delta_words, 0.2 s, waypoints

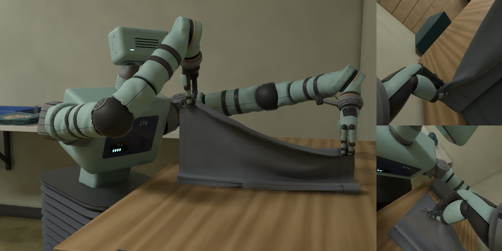R 3 100 1192, 0 100 0, 21 0 98, 0, tips 11 35 104, 18 46 105, 4 48 105. L 407 222 1096, 0 100 0, 21 0 98, 1, tips 12 -28 105, 18 -42 106, 3 -41 106. Base. Camera 325, 0 14 99, 100 0 0

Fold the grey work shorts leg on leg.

R left 2 up 3 near 13 ccw 1t507533480i499478488m501488494 L left 1 up 4 near 9 ccw 1 close 1t506463479i496526484m502513492 B500500500
